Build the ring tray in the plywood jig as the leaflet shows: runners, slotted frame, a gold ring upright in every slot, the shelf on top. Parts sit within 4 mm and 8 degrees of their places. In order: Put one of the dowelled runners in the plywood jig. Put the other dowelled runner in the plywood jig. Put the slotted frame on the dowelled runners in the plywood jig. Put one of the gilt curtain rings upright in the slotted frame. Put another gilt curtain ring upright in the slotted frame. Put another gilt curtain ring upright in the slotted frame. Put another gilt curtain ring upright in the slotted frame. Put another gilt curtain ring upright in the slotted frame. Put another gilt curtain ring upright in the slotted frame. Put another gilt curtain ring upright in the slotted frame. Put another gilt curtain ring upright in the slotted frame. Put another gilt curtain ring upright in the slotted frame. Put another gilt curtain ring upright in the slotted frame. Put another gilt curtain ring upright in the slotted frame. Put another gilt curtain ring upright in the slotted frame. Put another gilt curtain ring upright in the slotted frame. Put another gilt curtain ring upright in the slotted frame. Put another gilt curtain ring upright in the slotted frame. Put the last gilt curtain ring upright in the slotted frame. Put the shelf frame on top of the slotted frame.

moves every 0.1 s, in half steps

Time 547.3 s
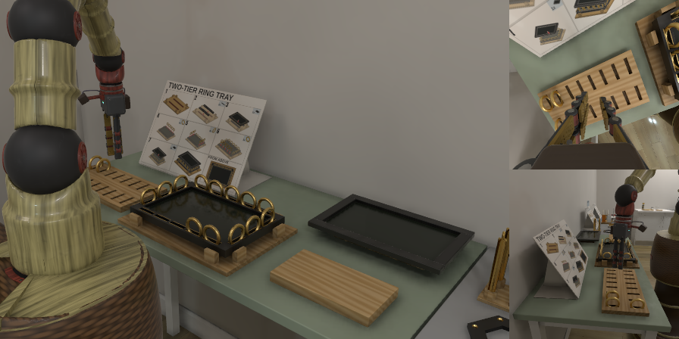C521 R393634618498600504550504414024e404503527

R421500601503460501500
R424508597503460501500
R430518587501460502500
R455530557501468502500
R479538524504476503500
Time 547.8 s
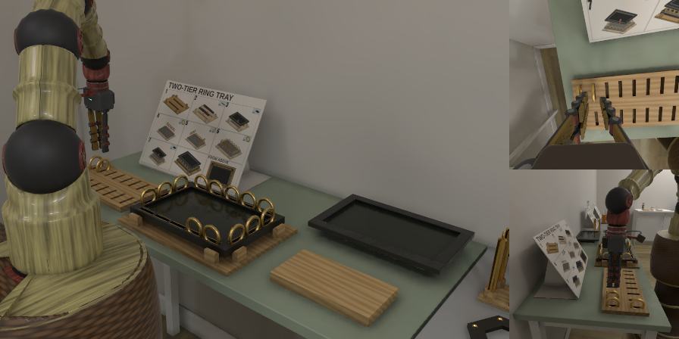C521 R377638639497600502574504432024e396520544

R495524503
R500506496503496501500
R501496497
hold
hold
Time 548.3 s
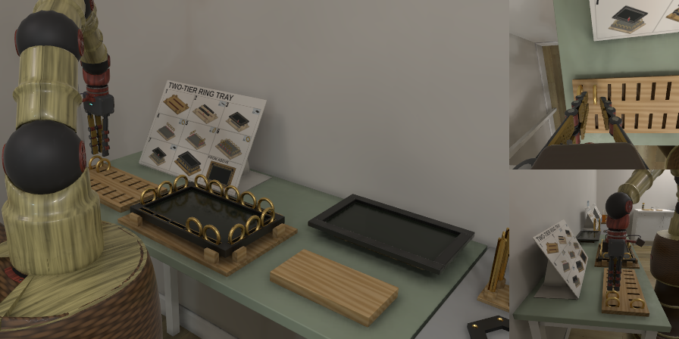C521 R377641640496600503577505437024e395522545

hold
R501508497
R500522496
R500532496
R499532498500500500492
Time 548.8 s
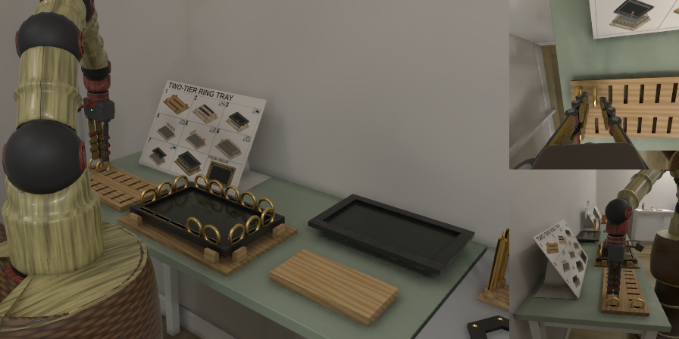C521 R377647640496600503577505436024e395524546

R501526497
R500520496
R501506497503500501500
hold
R501496497
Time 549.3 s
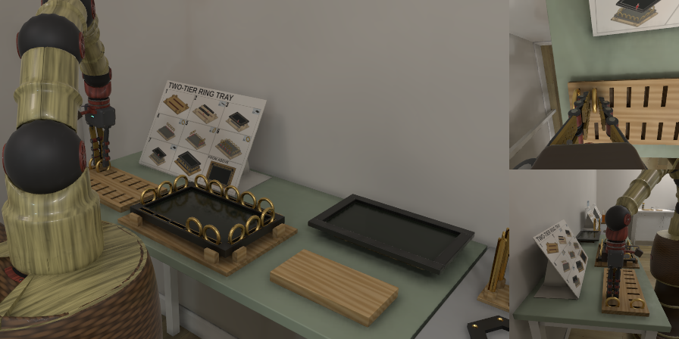C521 R377651640496600504577506436016e395526547

R500496496500500500484
hold
R499496498
hold
R501496497
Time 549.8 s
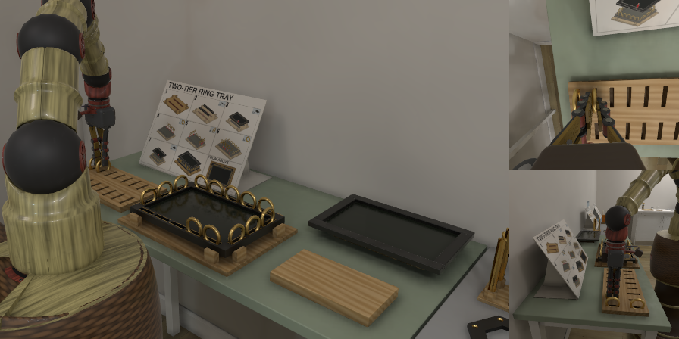C521 R377651640496600503577505436007e395527547

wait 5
R500496496
hold
hold
R500472496
R500444496500504500500
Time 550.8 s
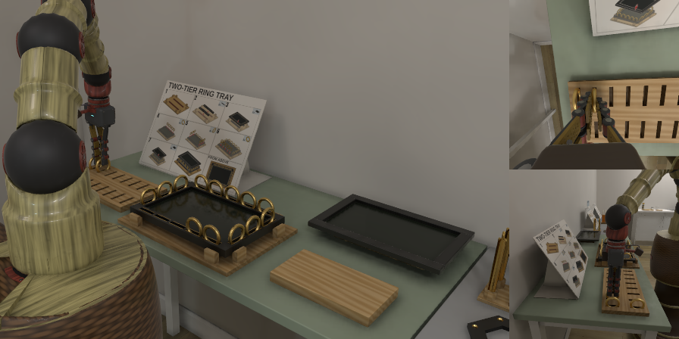C521 R377648640496600504577506436007e395526547

R502404495500518500500
R508388485500532500500
R529400460500540500500
R552432426498544501500
R569466402498544501500
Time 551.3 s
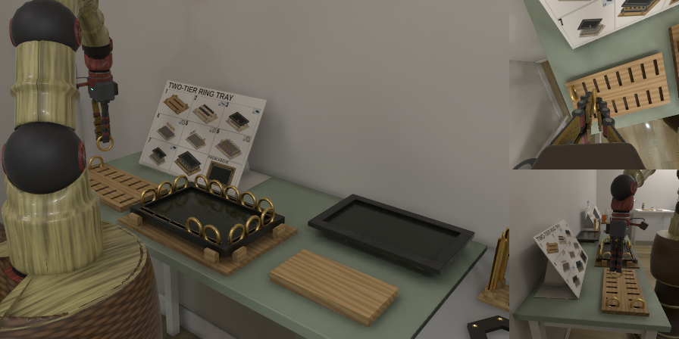C521 R384627630497600505554506416007e399509535

R574484395499542498500
R576496389497540499500
R575498392497538499500
R577498391497538499500
R577498391499538498500
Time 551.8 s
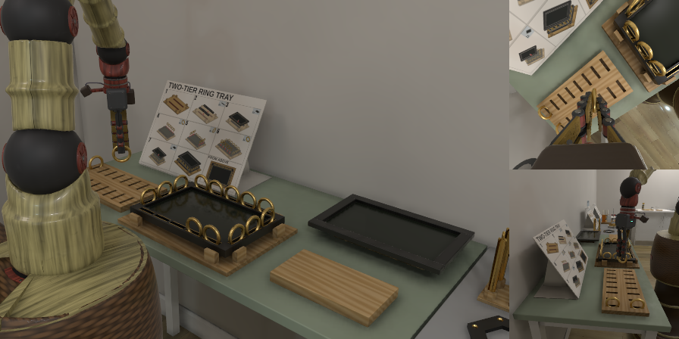C521 R403627602498600506522506403007e407494516

R576496389499538498500
R577496391497538499500
R577498391497538499500
R577498391497538499500
R577498391499538498500
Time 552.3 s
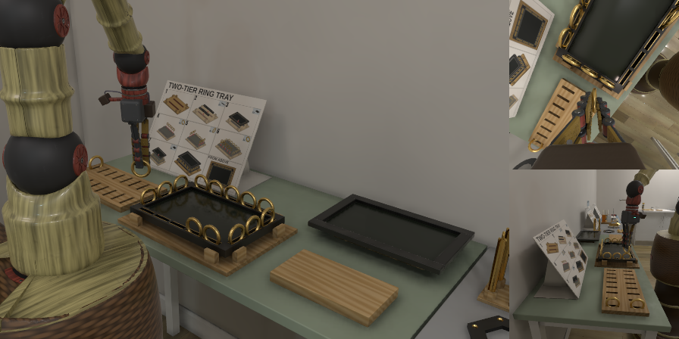C521 R423627575500600506488506401007e414485497

R577496391499540498500
R577498391499540498500
R577496391497538499500
R579498390497538499500
R576500394497538499500
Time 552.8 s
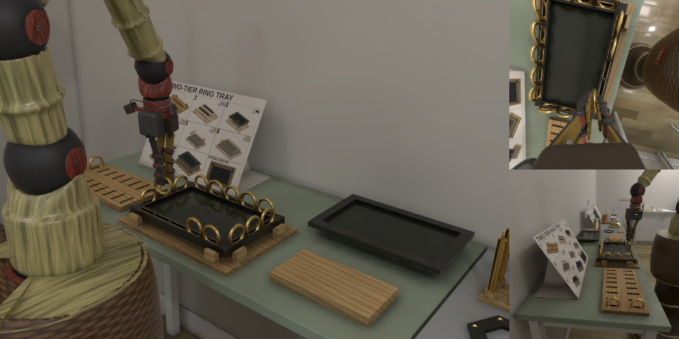C521 R443627547501600506455506411007e418480479

R563516412498536496500
R547534433498534496500
R526548464496524497500
R511548486497514499500
R504528498499506498500
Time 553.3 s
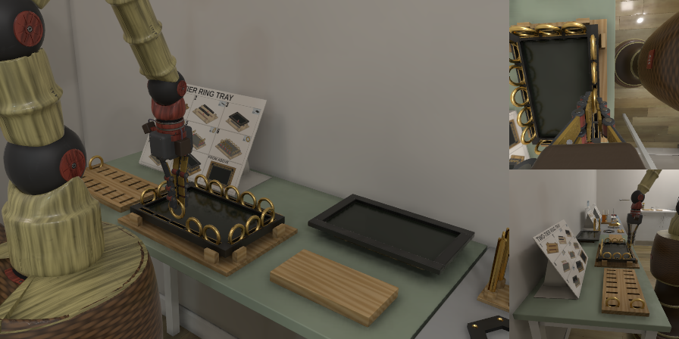C521 R451636536503600503437505423007e422482478

R499508498
hold
hold
R501512497
R502526499
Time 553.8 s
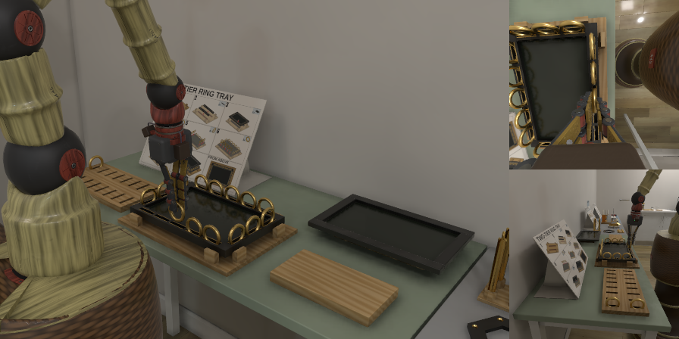C521 R451639536504600504436505423007e422482479

R501532497
R501524497502500499512
R499514494
R500502496
hold
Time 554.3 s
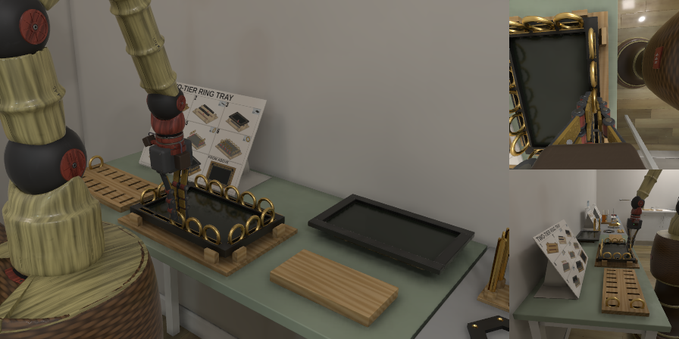C521 R451643536504600504437506423009e424485483

hold
hold
hold
hold
R499472498
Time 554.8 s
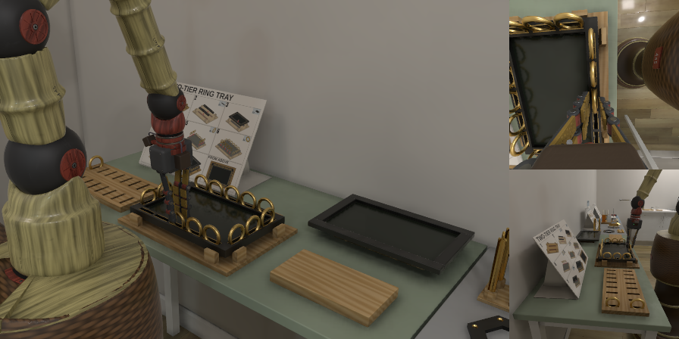C521 R451643536504600504436506423019e424485484

R495450503500498500500
R473440523500488500500
R447452545498476501505
R423470573500466500500
R410490587499460503500
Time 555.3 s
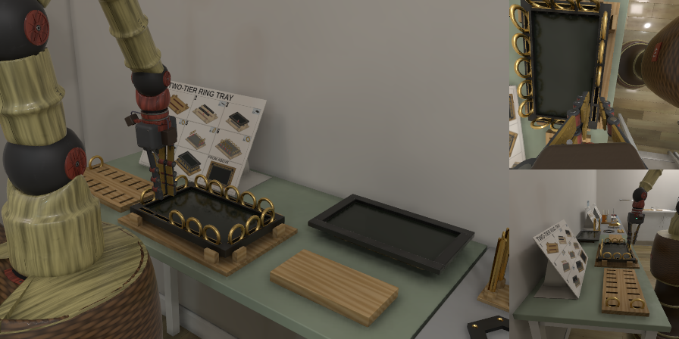C521 R439632547504600505451506413019e419481480

R403500592499456503500
R403500592501456502500
R403500590502456504500
R403498590502456504500
R403500590502456504500
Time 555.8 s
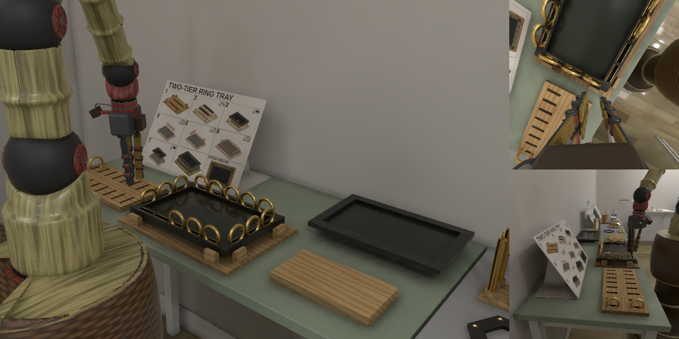C521 R415633571502600504488505401024e412485496

R403500590502456504500
R403500590501456502500
R403498590503456501500
R401498591504456503500
R403500590502456504500
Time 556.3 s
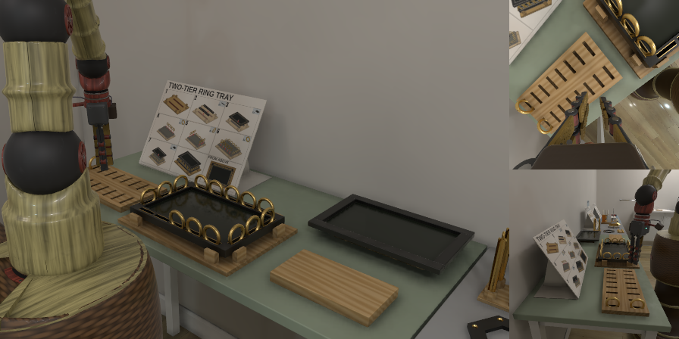C521 R390633595500600505526505403024e403493512

R403500592502456504500
R403500590501456502500
R403498590501456502500
R403500590503456501500
R405506587504456503500
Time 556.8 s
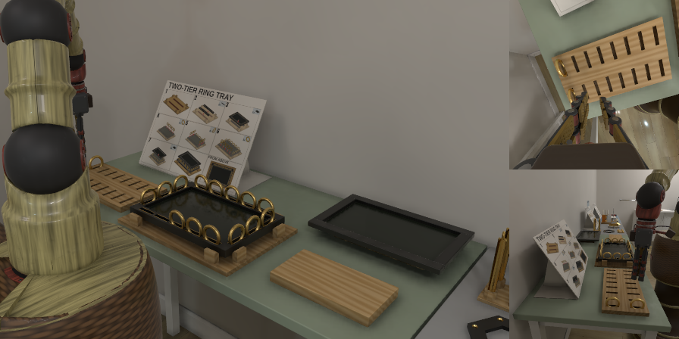C521 R365634618498600504560504420024e392505529

R413514580502456504500
R442528554501464502500
R472538524503474501500
R493526504503486501500
R499506498
